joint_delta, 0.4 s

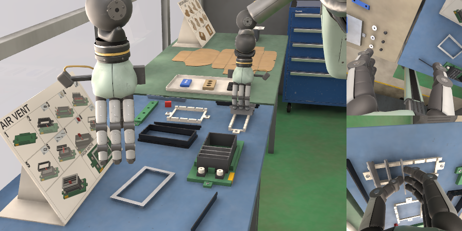R joints 85 82 -122 95 -52 5 12, 375 -508 56, 0 16 -99, -1 99 16, 0, tips 0 -10 145, 23 6 147, 0 7 146, -23 7 146. L joints -35 128 28 111 -66 23 -114, 479 390 326, -1 1 -100, 34 -94 -1, 126, tips 0 76 145, 23 -74 147, 0 -74 147, -23 -74 147. Torso joints 891. Base. Camera 165 1087 679, 26 -88 -38, -96 -28 -2

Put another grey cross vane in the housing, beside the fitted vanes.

R519503538605448450588501t500508497i500495498m500497499r500495498 L499500500499500500500500 B500500500
